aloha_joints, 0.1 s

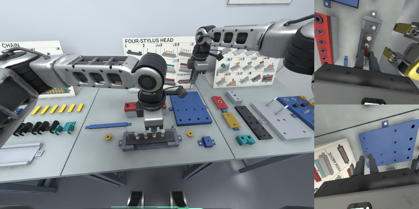R joints 101 21 -116 55 -68 78 -66, 588 -188 980, 0 0 -100, -100 -9 0, 14. L joints 86 19 -86 119 88 -94 15, 310 12 987, 0 0 -100, -100 -9 0, 14. Torso joints 439. Base. Head 0 48. Camera 119 0 1310, 67 0 -74, 0 -100 0
[1.507, 0.329, -1.501, 2.074, 1.536, -1.641, 0.261, 0.13, 1.767, 0.363, -2.031, 0.960, -1.192, 1.365, -1.145, 0.13, 0.439, 0.000, 0.000, 0.000, 0.001, 0.837]

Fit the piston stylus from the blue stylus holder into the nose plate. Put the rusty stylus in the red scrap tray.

[1.545, 0.324, -1.456, 2.067, 1.595, -1.675, 0.262, 0.00, 1.802, 0.363, -2.017, 0.954, -1.182, 1.409, -1.149, 0.00, 0.439, 0.000, 0.000, 0.000, 0.002, 0.836]
